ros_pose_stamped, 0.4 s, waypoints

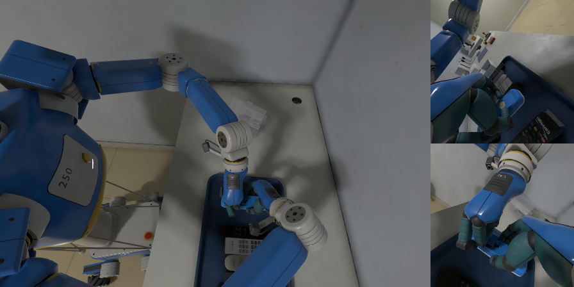R 576 -107 98, -34 5 -94, 14 99 1, 33, tips 16 23 124, 21 72 126, 4 71 125. L 535 -97 99, 17 -1 -99, 24 97 3, 13, tips 17 -27 107, 18 -66 107, 6 -44 67. Base. Camera 465 -282 719, 5 54 -84, 99 -14 -3
right_pose: {position: {x: 0.5760, y: -0.1070, z: 0.0984}, orientation: {x: -0.067, y: -0.983, z: -0.015, w: 0.173}}
right_gripper: {position: 0.0332}
right_thumb: {thumb_x: 0.0157, thumb_y: 0.0234, thumb_z: 0.1243}
right_index: {index_x: 0.0213, index_y: 0.0722, index_z: 0.1256}
right_middle: {middle_x: 0.0043, middle_y: 0.0709, middle_z: 0.1253}
left_pose: {position: {x: 0.5350, y: -0.0970, z: 0.0991}, orientation: {x: 0.119, y: 0.989, z: 0.003, w: 0.083}}
left_gripper: {position: 0.0128}
left_thumb: {thumb_x: 0.0169, thumb_y: -0.0272, thumb_z: 0.1066}
left_index: {index_x: 0.0177, index_y: -0.0656, index_z: 0.1074}
left_middle: {middle_x: 0.0063, middle_y: -0.0443, middle_z: 0.0671}
base: {forward: 0.0000, left: 0.0000, turn_left: 0.000}

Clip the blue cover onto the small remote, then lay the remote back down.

right_pose: {position: {x: 0.5760, y: -0.1069, z: 0.0988}, orientation: {x: -0.067, y: -0.983, z: -0.014, w: 0.173}}
right_gripper: {position: 0.0181}
right_thumb: {thumb_x: 0.0173, thumb_y: 0.0473, thumb_z: 0.1173}
right_index: {index_x: 0.0207, index_y: 0.0581, index_z: 0.1224}
right_middle: {middle_x: 0.0040, middle_y: 0.0602, middle_z: 0.1214}
left_pose: {position: {x: 0.5349, y: -0.0967, z: 0.0990}, orientation: {x: 0.119, y: 0.989, z: 0.003, w: 0.083}}
left_gripper: {position: 0.0261}
left_thumb: {thumb_x: 0.0159, thumb_y: -0.0182, thumb_z: 0.1066}
left_index: {index_x: 0.0165, index_y: -0.0745, index_z: 0.1075}
left_middle: {middle_x: 0.0063, middle_y: -0.0433, middle_z: 0.0721}
base: {forward: -0.0001, left: 0.0002, turn_left: 0.000}
